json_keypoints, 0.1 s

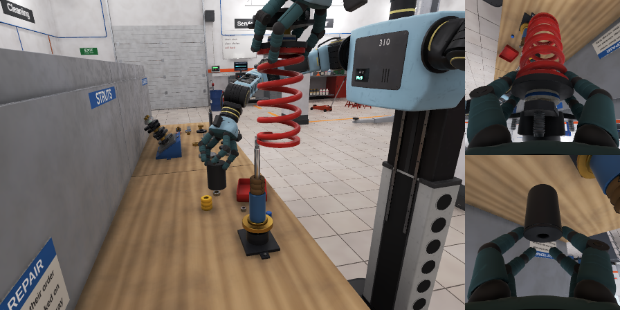R 599 -30 1009, 46 41 -79, -67 74 0, 50, tips 19 -32 131, 19 34 132, -19 19 129, -19 -18 129. L 500 218 1292, 25 -47 -85, 88 48 -1, 66, tips 20 38 130, 19 -44 131, -19 -43 131, -19 43 131. Base. Camera 696 687 1264, -20 -93 -31, -97 22 -3
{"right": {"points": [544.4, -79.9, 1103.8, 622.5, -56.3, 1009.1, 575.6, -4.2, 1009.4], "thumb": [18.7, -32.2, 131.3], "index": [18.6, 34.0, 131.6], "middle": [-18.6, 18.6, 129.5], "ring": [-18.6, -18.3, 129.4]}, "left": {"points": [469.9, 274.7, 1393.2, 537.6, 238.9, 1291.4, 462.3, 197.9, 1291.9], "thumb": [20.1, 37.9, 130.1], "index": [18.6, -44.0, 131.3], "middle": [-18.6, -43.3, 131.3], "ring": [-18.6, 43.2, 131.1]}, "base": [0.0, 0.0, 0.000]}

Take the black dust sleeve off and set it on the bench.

{"right": {"points": [552.4, -86.4, 1039.7, 626.3, -59.9, 944.9, 591.1, -17.8, 945.1], "thumb": [18.7, -22.7, 129.8], "index": [19.6, 19.1, 128.6], "middle": [-18.6, 18.1, 129.4]}, "left": {"points": [468.2, 275.1, 1398.0, 529.5, 235.8, 1296.2, 467.2, 201.9, 1296.6], "thumb": [18.9, 1.4, 118.6], "index": [18.6, 17.1, 104.3], "middle": [-18.6, 16.2, 105.2], "ring": [-18.6, -16.4, 105.2]}}
